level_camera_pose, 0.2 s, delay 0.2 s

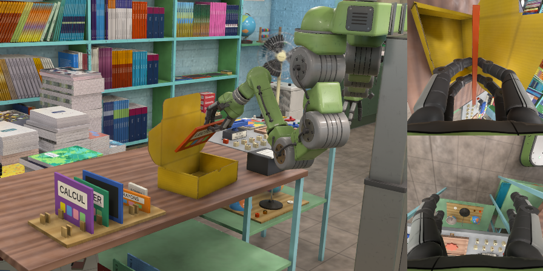R 685 513 2363, 0 100 0, -55 0 -84, 126, tips 18 -74 147, 18 74 147, -18 74 147, -18 -74 147. L 47 436 1844, -57 72 40, -59 -70 41, 3, tips 18 8 146, 18 -10 146, -18 -10 146, -18 8 146. Base. Camera 675, 1 25 97, 100 -4 0
R671628841500600500445500416126t500500500i500500500m500500500r500500500 L512609711443572540441430541003t500500500i500500500m500500500r500500500 B500500500

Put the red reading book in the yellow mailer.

L510614713443572540441430541001t500478488i500532481m500531481r500470481
